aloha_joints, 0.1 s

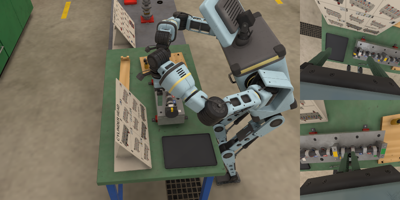R joints 120 31 -79 100 -86 102 59, 498 -130 216, 0 -1 -100, 17 -99 1, 9. L joints 130 32 -73 80 -83 115 -130, 550 212 338, 0 0 -100, 0 -100 0, 110. Torso joints 405. Base. Camera 618 1098 1229, -2 -69 -72, -100 7 -4
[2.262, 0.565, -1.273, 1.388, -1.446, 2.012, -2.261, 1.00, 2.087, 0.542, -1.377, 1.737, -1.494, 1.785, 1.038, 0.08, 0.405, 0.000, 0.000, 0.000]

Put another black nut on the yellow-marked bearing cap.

[2.262, 0.565, -1.273, 1.388, -1.446, 2.012, -2.261, 1.00, 2.101, 0.428, -1.402, 1.669, -1.495, 1.764, 0.996, 0.00, 0.405, 0.000, 0.000, 0.000]
